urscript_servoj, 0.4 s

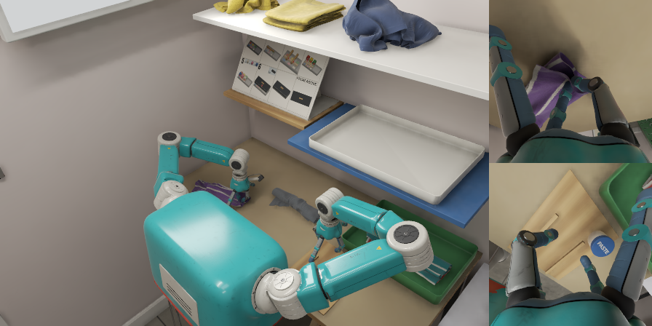R joints 107 61 -88 127 -81 72 -6, 382 -146 112, 10 7 -99, 5 -100 -6, 52, tips 0 -33 123, 96 0 108, 0 32 123, -94 0 110. L joints 68 78 -67 124 -94 86 -16, 387 326 23, -2 8 -100, 21 -97 -9, 0, tips 0 10 124, 96 0 109, 0 -2 126, -96 0 109. Torso joints 304. Base. Camera -380 -707 1153, 50 63 -59, 74 -66 -8
servoj([1.8679, 1.0579, -1.5336, 2.2114, -1.4184, 1.2520, -0.1046]) # right
rq_move(150) # right
set_thumb([0.000, -0.033, 0.123]) # right
set_index([0.096, 0.000, 0.108]) # right
set_middle([0.000, 0.032, 0.123]) # right
set_ring([-0.094, 0.000, 0.110]) # right
servoj([1.1937, 1.3657, -1.1652, 2.1644, -1.6389, 1.5053, -0.2873]) # left
rq_move(255) # left
set_thumb([0.000, 0.010, 0.124]) # left
set_index([0.096, 0.000, 0.109]) # left
set_middle([0.000, -0.002, 0.126]) # left
set_ring([-0.096, 0.000, 0.109]) # left
set_torso([0.304])
set_base([0.000, 0.000, 0.0000])

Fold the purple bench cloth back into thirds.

rq_move(151) # right
set_thumb([0.000, -0.032, 0.123]) # right
set_index([0.097, 0.000, 0.108]) # right
set_middle([0.000, 0.033, 0.123]) # right
set_ring([-0.097, 0.000, 0.107]) # right
servoj([1.2129, 1.3590, -1.1551, 2.1624, -1.6193, 1.5254, -0.2809]) # left
set_thumb([0.000, -0.010, 0.112]) # left
set_index([0.087, 0.000, 0.116]) # left
set_middle([0.000, 0.027, 0.105]) # left
set_ring([-0.088, 0.000, 0.115]) # left
set_base([0.000, 0.000, 0.0001])
